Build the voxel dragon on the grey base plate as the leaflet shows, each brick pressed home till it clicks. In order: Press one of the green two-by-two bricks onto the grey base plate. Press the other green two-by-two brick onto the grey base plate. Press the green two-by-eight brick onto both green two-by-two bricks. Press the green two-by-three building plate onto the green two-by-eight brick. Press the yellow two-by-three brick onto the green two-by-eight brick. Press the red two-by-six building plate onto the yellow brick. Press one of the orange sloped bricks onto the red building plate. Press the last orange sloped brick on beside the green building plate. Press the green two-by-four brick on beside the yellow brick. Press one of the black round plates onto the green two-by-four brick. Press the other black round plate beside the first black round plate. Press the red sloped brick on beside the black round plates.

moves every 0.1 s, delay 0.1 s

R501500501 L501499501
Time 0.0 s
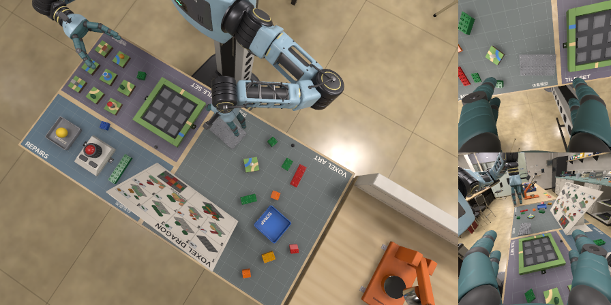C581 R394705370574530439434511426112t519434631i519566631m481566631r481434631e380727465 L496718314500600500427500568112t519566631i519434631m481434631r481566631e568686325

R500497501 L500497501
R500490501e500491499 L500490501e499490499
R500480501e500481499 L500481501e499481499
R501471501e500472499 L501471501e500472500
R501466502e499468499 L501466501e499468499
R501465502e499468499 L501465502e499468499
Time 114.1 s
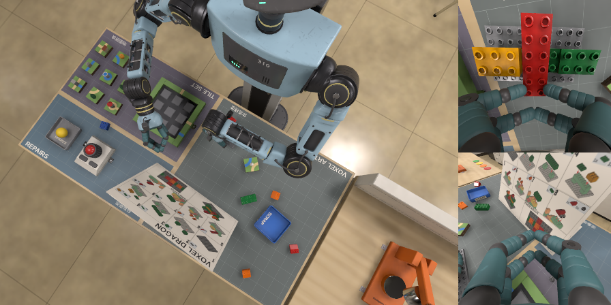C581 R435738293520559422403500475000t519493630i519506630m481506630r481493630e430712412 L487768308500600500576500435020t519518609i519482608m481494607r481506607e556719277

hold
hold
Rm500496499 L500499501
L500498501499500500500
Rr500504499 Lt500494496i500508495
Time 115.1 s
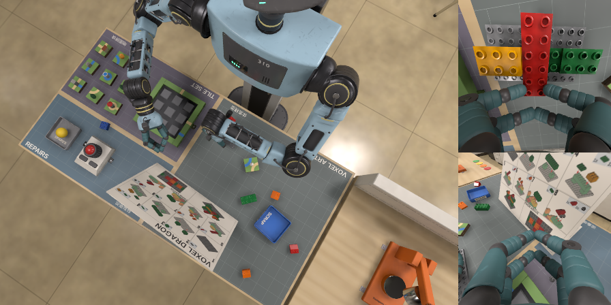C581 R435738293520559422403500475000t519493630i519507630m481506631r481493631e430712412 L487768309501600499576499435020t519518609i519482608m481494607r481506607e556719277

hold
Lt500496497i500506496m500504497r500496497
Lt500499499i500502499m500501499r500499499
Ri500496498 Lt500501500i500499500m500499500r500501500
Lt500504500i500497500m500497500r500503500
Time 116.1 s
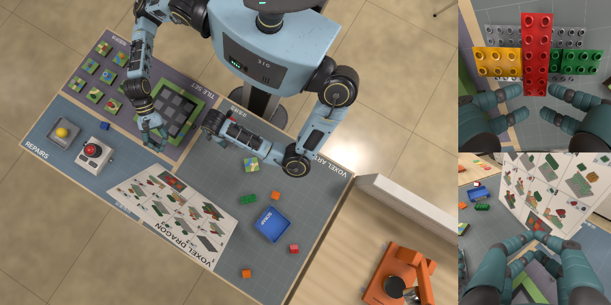C581 R435738293520559422403500475000t519493630i519506630m481506631r481493631e430712412 L487768309501600499576499435033t519525610i519475609m481482609r481518609e556719277

Rm500497498 Lm500497500r500503500
Lm500498500r500502500
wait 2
L501495500
L502490500
L505487497
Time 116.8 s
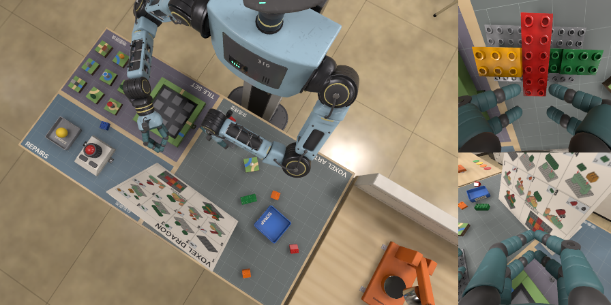C581 R435738293520559422403500475000t519493630i519506631m481506630r481493630e430712412 L487768309501600499576499435034t519525610i519475610m481475609r481525609e556719277

Ri500497498 L511487494
L519490496
L527493501
L533498515
L534502524
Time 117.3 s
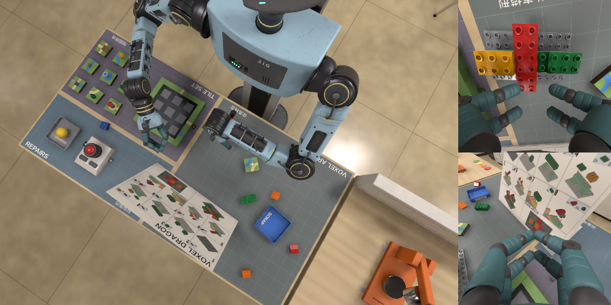C581 R435738293520559422403500475000t519493630i519506630m481506630r481493630e430712412 L491764308500600499576499435034t519525610i519475610m481475609r481525609e559718275

L526507523
L515510515
L506511506
L502511502
L501512500
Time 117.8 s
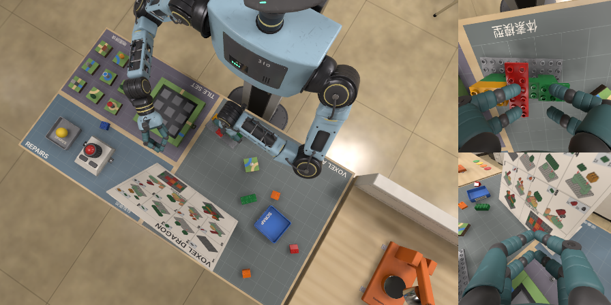C581 R435738293520559422403500475000t519493630i519506630m481506630r481493630e430712412 L500766314500600499576499435034t519525610i519475610m481475609r481525609e565721276

L501513500
L501513500i500499501
L502513500
L502513500m500498502
L501511500i500497503
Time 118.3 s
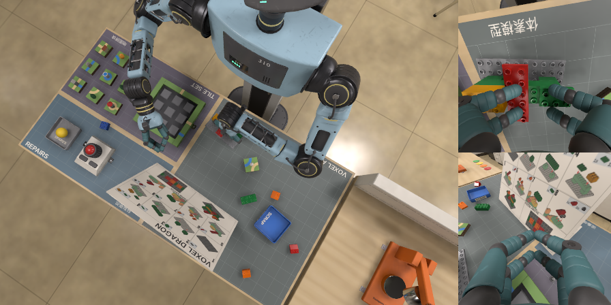C581 R435738293520559422403500475000t519493630i519506630m481506630r481493630e430712412 L500769314500600499576500435032t519524609i519476608m481476608r481524609e566721277

L501503500m500497503r500502502
L501496500500500500500t500502502i500496504
L501494500
Lt500502502m500497503r500502502
Lt500501500i500496502m500498502r500500501
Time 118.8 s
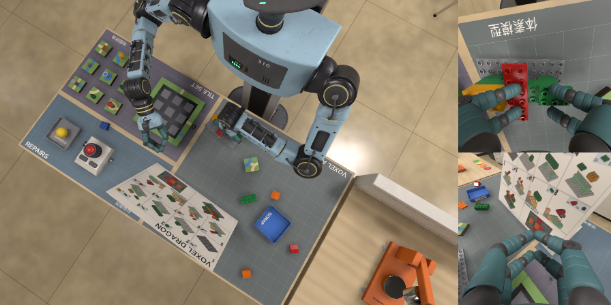C581 R435738293520559422403500475000t519493630i519506630m481506630r481493630e430712412 L500768314500600500575500434035t519526610i519475610m481474610r481526610e566721277

Lt500500499m500501500r500500499
Lt500499499m500501499r500499499
Li500499500
L501495500500499500500m500501499
L501485498501497499500i500501499
L501474495503493498500e494492492
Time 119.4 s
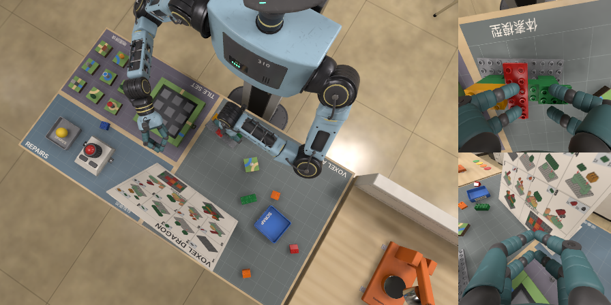C581 R435738293520559422403500475000t519493630i519506630m481506630r481493630e430712412 L500767314500600499576499435036t519525609i519473611m481474610r481525610e566721277

L500467489505488496500i500502498e492485484
L499465485507483495500e492478477
L499467481509480494500i500501499e494473474
L499471479510478494500e499471473
L499475478510477495500e504472475
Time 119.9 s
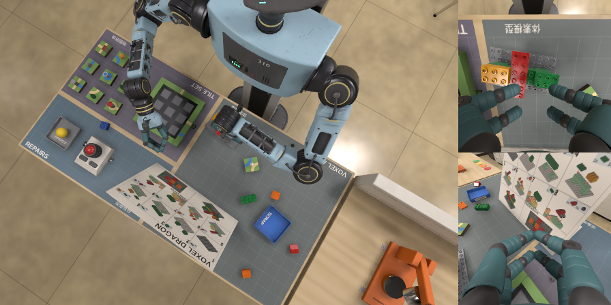C581 R435738293520559422403500475000t519493630i519506630m481506630r481493630e430712412 L499756310504600507585500448034t519525609i519475610m481475610r481525610e563715271

Ri500496499 L499479478511477496500e509479482
L500482478511477496500
L500485478512477497500
L500487477512477498500
L500489477512476499500
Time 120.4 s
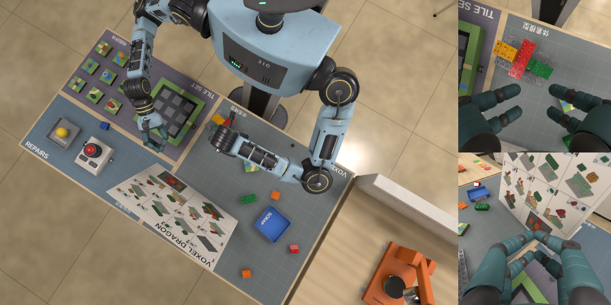C581 R435738293520559422403500475000t519493630i519506631m481506630r481493630e430712412 L499747302506597523597500477034t519525609i519475610m481475610r481525610e567707264

L500491477511476499500
L500493477511477500500
L501494476511477501500
L501495476512477502500
L501495476511477503500
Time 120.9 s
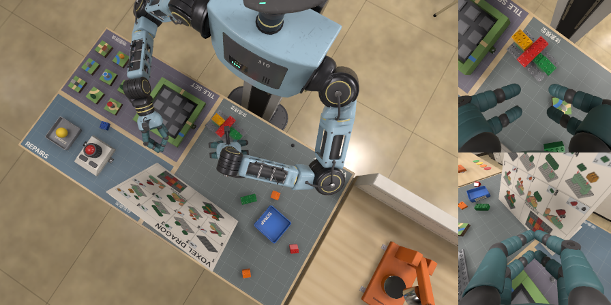C581 R435738293520559422403500475000t519493630i519506631m481506630r481493630e430712412 L498743293497592539600500510034t519525609i519475610m481475610r481525610e575707263

L501496476511477503500
L502496476511476504500e525504507
L503497476511476504500
L503497476510476505500
L503496476510477506500
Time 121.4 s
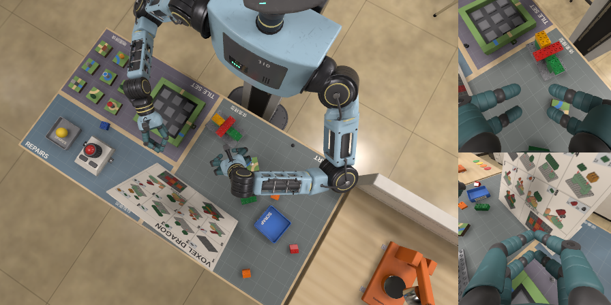C581 R435738293520559422403500475000t519493630i519506631m481506630r481493630e430712412 L498741283478584549591500541034t519525609i519475610m481475610r481525610e585708265

L503496476509477507500
L503495476509477508500
L503495476508477508500
Ri500497498 L504495477508477509500
L504494478507478508500
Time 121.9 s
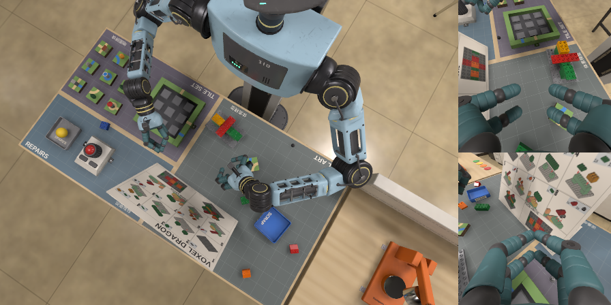C581 R435738293520559422403500475000t519493630i519506631m481506630r481493630e430712412 L498740273455575549574500568034t519525609i519475610m481475610r481525610e596707268

L504495481506480508500
L503495484505483507500
L502497489503488505500
L502497494
hold
